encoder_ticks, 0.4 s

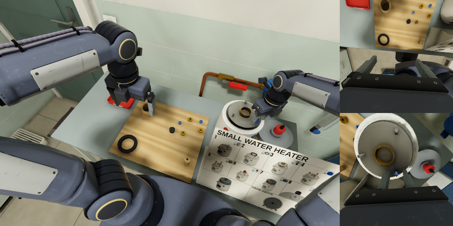R joints 9 43 18 86 -38 61 -13, 533 -203 202, 0 0 -100, 63 -78 0, 36. L joints -37 -10 -22 116 -23 80 21, 301 238 383, 0 0 -100, 0 -100 0, 110. Torso joints 589. Base. Head 20 56. Camera 40 24 811, 53 19 -83, 34 -94 0
2154,2537,2257,3025,1615,2738,1902,36,1622,1933,1797,3368,1781,2959,2291,110,589,0,0,2048,2273,2681

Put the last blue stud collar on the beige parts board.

2156,2547,2251,3030,1609,2722,1906,36,1622,1933,1797,3368,1781,2959,2291,110,589,0,0,2048,2271,2680
